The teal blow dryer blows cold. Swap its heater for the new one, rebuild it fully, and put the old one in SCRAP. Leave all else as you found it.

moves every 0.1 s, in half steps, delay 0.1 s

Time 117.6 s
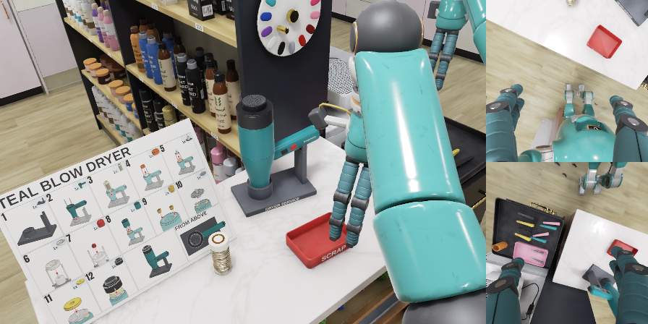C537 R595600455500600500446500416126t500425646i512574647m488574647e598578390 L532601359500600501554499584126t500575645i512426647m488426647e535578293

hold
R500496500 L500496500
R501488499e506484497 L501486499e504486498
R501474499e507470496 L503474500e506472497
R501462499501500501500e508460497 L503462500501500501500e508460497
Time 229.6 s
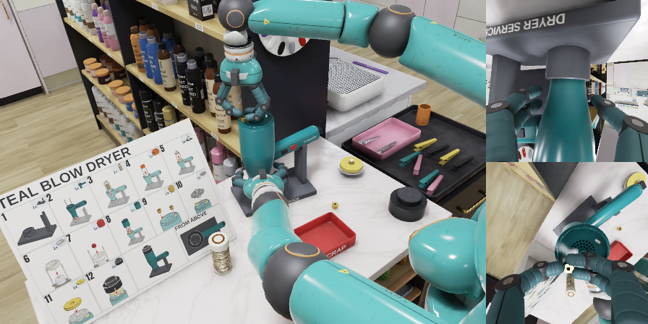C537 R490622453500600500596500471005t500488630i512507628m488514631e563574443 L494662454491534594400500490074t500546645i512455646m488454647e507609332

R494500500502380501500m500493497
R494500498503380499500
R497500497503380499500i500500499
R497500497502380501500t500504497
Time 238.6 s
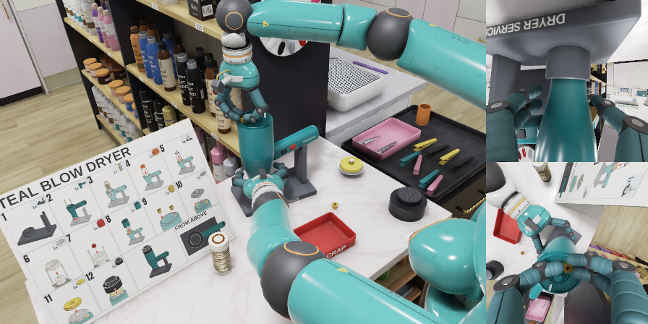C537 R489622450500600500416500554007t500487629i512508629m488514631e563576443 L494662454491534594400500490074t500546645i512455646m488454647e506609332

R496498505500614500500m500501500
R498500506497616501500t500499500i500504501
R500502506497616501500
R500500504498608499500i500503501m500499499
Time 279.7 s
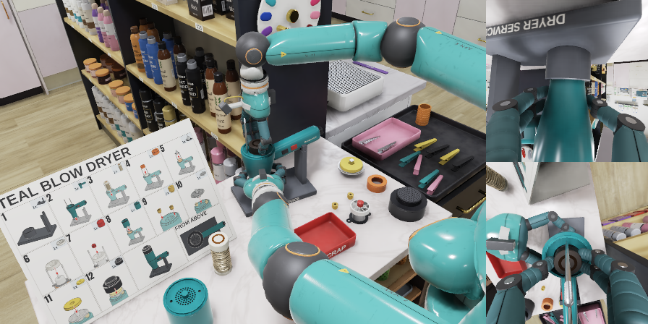C537 R496642454500600500464500593031t500475645i512524646m488524647e572582449 L494662454491534593400500490050t500533645i512468646m488464647e507609332

R500480500t500531485i500475490m500475490
R500470500t500535482i500472489m500472488
R498462499t500539479i500469487m500469486
R498454499t500540477i500467485m500468485
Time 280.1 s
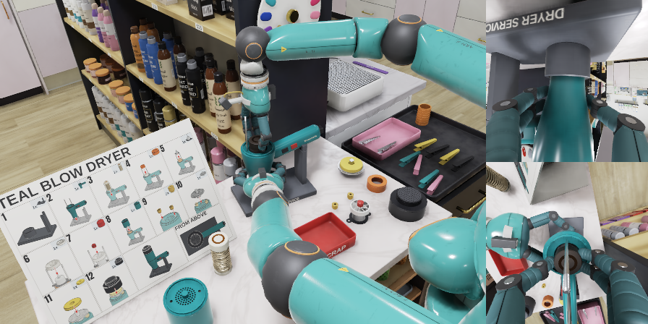C537 R497639454500600500464500593031t500475645i512524646m488524647e572581449 L494661454491534594400499490050t500533645i512468646m488464647e507609332

R500442500
R501436498
R501434498
R500442500
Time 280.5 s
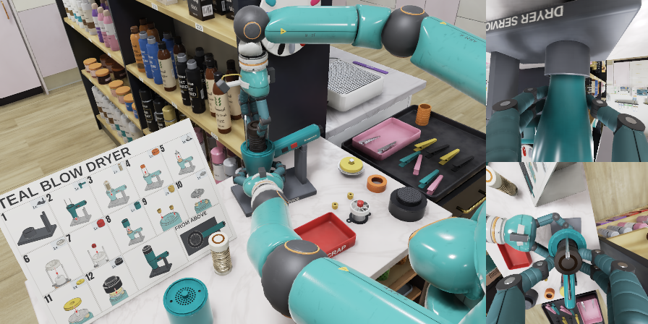C537 R496627454500600500464500593031t500475645i512524646m488524646e571577448 L494661454490534594400499490050t500533645i512468646m488464647e507609332

R500448500
R498460499
R500472500
R503492499
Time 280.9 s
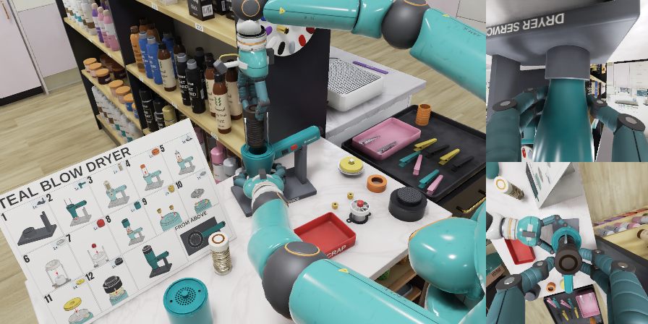C537 R496617454499600500464500593031t500476644i512524646m488524646e570572447 L494662454491534593400500490050t500533645i512468646m488464647e507609332

hold
R500502500
hold
R500498500 Lt500466488i500526493m500530492
R500486500 Lt500488498i500509499m500511499
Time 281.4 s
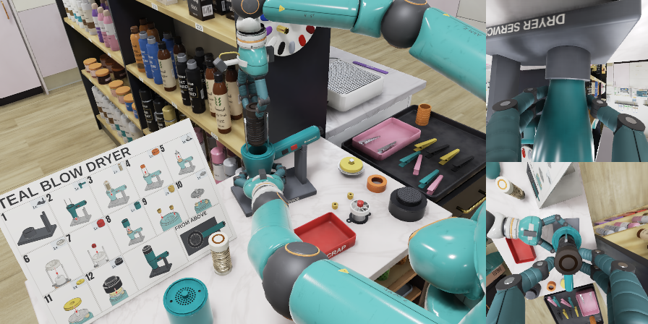C537 R496617454500600500464500593031t500476644i512524646m488524646e570571447 L494662454491534593400500490050t500533645i512468646m488464647e507609332

R501470498 Lt500501500i500499500m500499500
R501446498 Lt500502500i500498500m500498500
R500432500t500537481i500468487m500469486 Lt500502500i500497500m500497500
R500432500t500532485i500473490m500473489 Lt500503500i500497500m500497500
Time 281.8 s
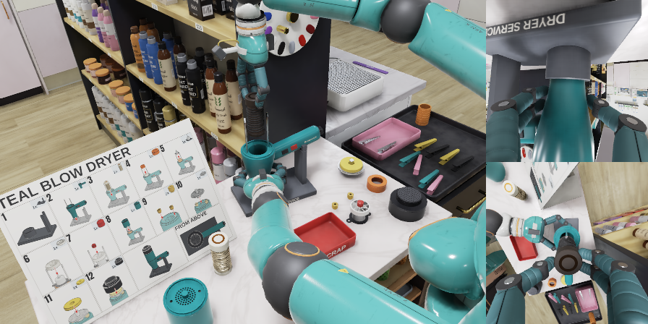C537 R496608454500600500464500593031t500476644i512524646m488524646e569568446 L494662454491534594400500490056t500536645i512465647m488461647e507609332

R501438498500504500500t500534484i500471489m500472488 Lt500510500i500490500m500491500
R506442492500524500500t500537480i500468486m500469486e499458487 Lm500493500
R514450482500548500500t500539478i500467485m500467484e514452493 Lm500497500
R530468463500570500500e540450503
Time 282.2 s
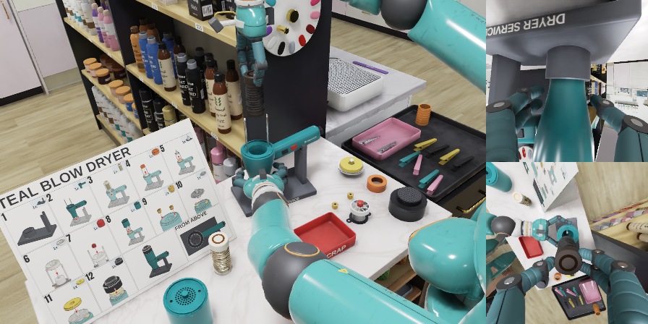C537 R497595453500600500476500597031t500476644i512524646m488524646e568561443 L494662454491534594400500490073t500545645i512457647m488454647e507609332

R544488445498584499500e559450509
R553504435497592501500m500467485e566462514
R553516433497594501500e559482515
R553524433496594498500e550492514
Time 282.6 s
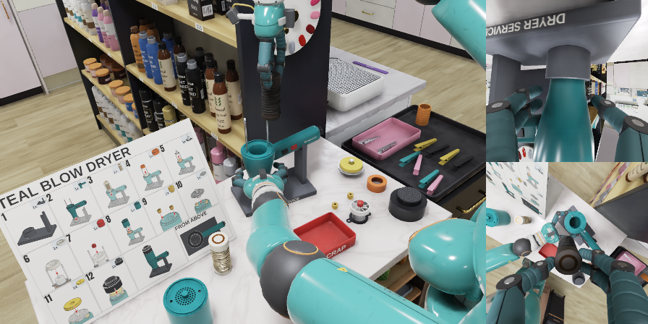C537 R505592443500600501529499596031t500476644i512524646m488524646e579551444 L494662454491534594400500490074t500546645i512455647m488455647e506609332

R552528433496596500500e547492511
R551540434498600499500e539496510
R547546439498602499500e536498508
R542558444497604501500e529502508
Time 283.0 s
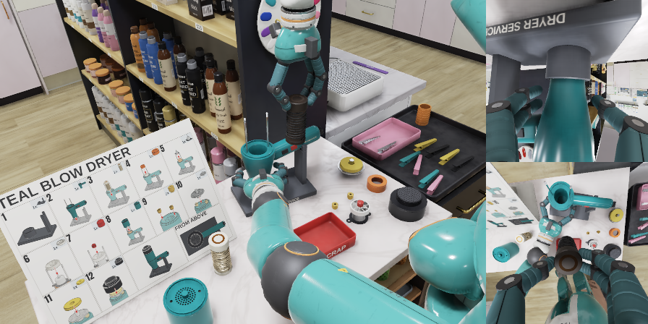C537 R518600427500600501589500545031t500476644i512524646m488524646e589549447 L494662454491534594400500490074t500546645i512455647m488455647e507609332

R538570451497606501500e521504507
R533582457496608498500e510510506
R527588466496610498500e502510505
R523588470497608501500
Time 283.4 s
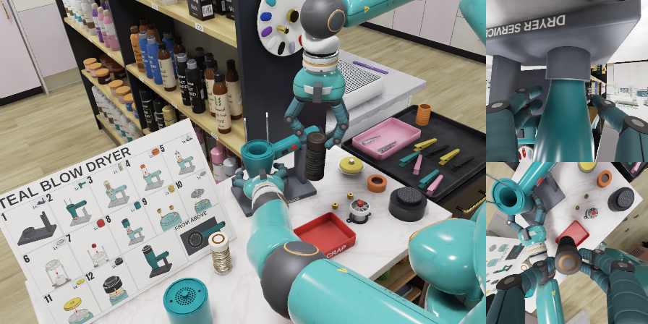C537 R526616417500600500595500468031t500476644i512524646m488524646e594551448 L494662454491534594400500490074t500546645i512455647m488455647e506609332

R520588473498602499500
R515578478498590499500
R512562486498570499500
R508550490497548501500
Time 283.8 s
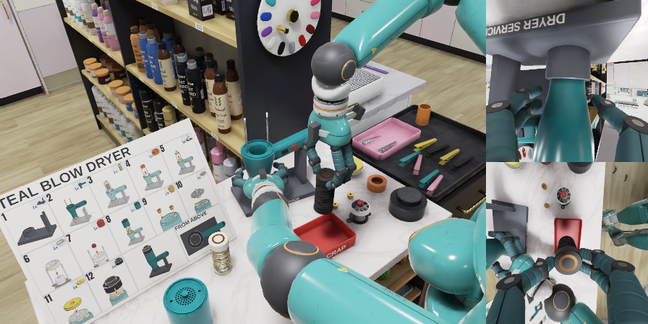C537 R530633412500600501557500418031t500476644i512524646m488524646e591554449 L494662454491534594400500490074t500546645i512455647m488455647e506609332

R506550492499524502500e487512501
R505552493500508500500t500534484i500471488m500471488e482514501
R503540497t500528488i500475491m500476490e487514501
R503528499
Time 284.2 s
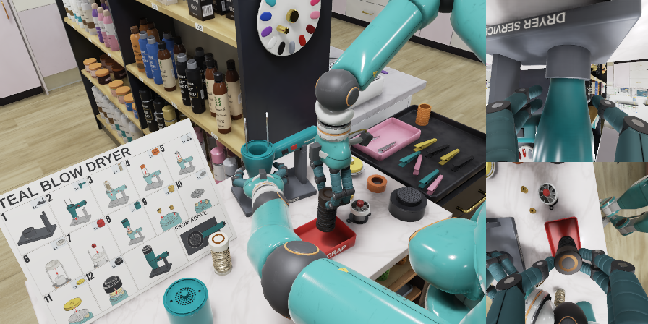C537 R531645410500600500537500407031t500476644i512524646m488524646e588557450 L494662454491534594400500490074t500546645i512455647m488455647e507609332

hold
R500504500
hold
hold
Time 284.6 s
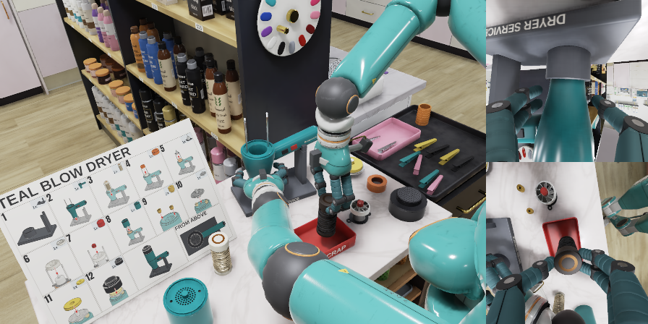C537 R531648410500600500537500407031t500475645i512524646m488524646e587559450 L494662454491534594400500490074t500546645i512455647m488455647e507609332

R500512500
R500524500
R500534500
R500538500
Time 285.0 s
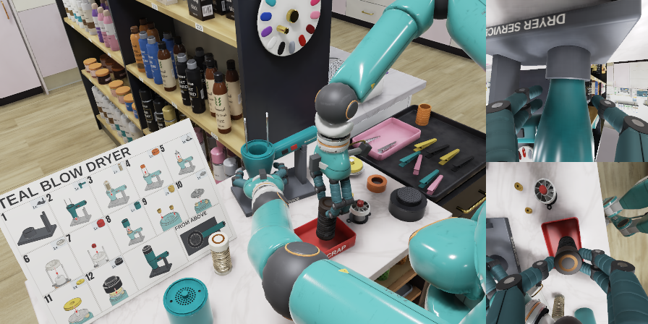C537 R531651410500600500537500407031t500475645i512524646m488524646e586560450 L494662454491534594400500490074t500546645i512455647m488455647e507609332

R500536500
R500530500
R500522500
R500514500
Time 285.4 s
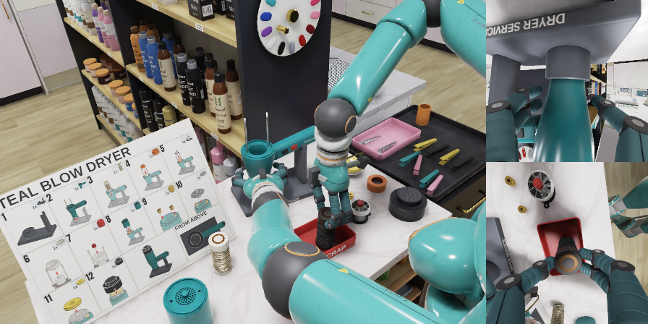C537 R531658410500600500537500407031t500475645i512524646m488524646e584564451 L494662454491534594400500490074t500546645i512455647m488455647e507609332

hold
Rt500532485i500472489m500473489
R502506501t500536482i500470487m500470487
Rt500539479i500467485m500467485
Rt500531486i500474490m500474490
R502504501t500511497i500491498m500491498
R502502501t500499500i500501500m500501500
Rt500498500i500502500m500502500
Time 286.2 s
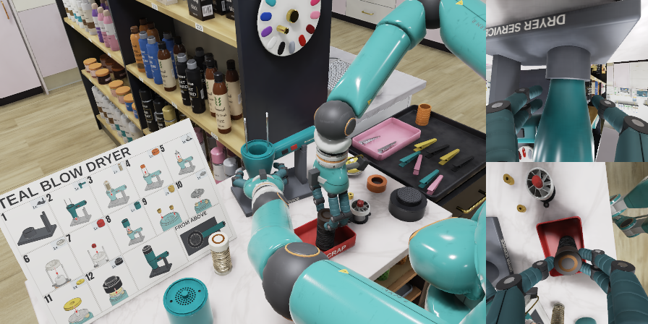C537 R531659410500600500537500407032t500475645i512524646m488524646e583565451 L494662454491534594400500490074t500546645i512455647m488455647e507609332

Rt500498500i500503500m500503500
Rt500497500i500504500m500504500
Rt500493500i500507500m500508500
Rm500506500
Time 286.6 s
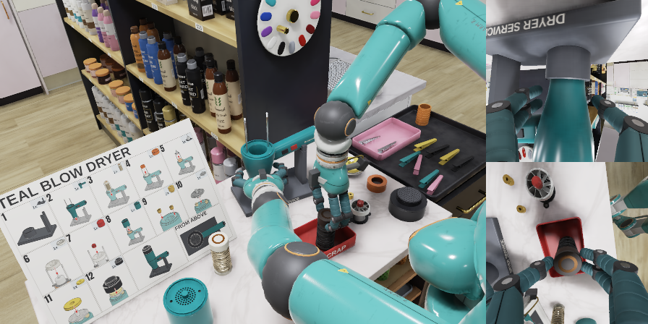C537 R531660410500600500537500407039t500471645i512528646m488527646e583565451 L494662454491534594400500490074t500546645i512455647m488455647e507609332

R500496500
R500484500
R500466500
R498442499e517466496
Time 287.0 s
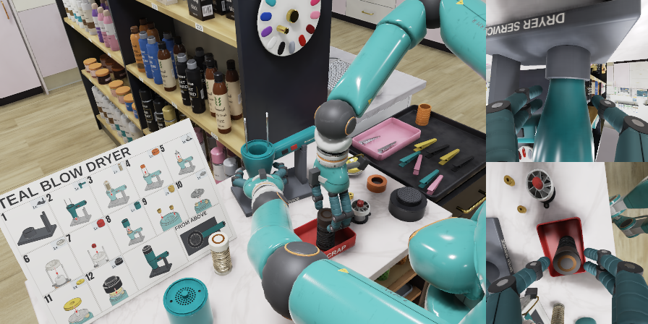C537 R531658410500600500537500407050t500465645i512533646m488533646e584564451 L494662454491534594400500490074t500546645i512455647m488455647e507609332

R496422498e522458494
R496420498e520466493
R493428497500496500500e516472493
R490438498501476498500e507474492
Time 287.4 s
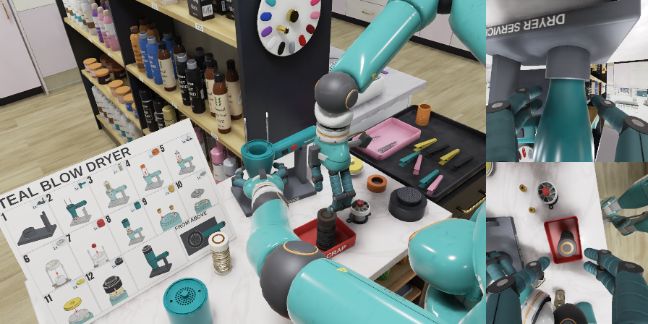C537 R531643410499600500537500407051t500465645i512533646m488533646e588557450 L494662454491534594400500490074t500546645i512455647m488455647e506609332

R486436498501452498500
R476420495500426500500
R468406493502406501500
R463398491502398501500
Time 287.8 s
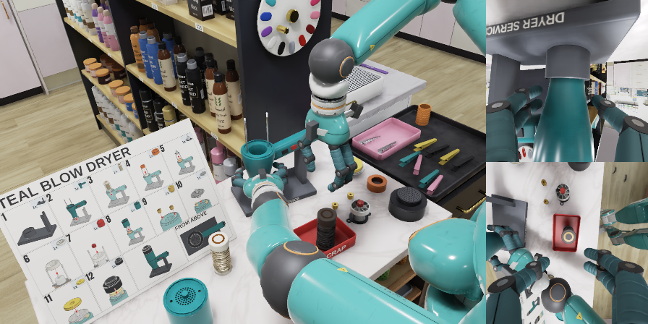C537 R527628409500600500566500425051t500465645i512533646m488533646e589552448 L494662454491534594400500490074t500546645i512455647m488455647e506609332

R461398490502396501500
R456400491502394501500e470476479
R452402491503394499500e458474472
R435420484503394499500e438484466
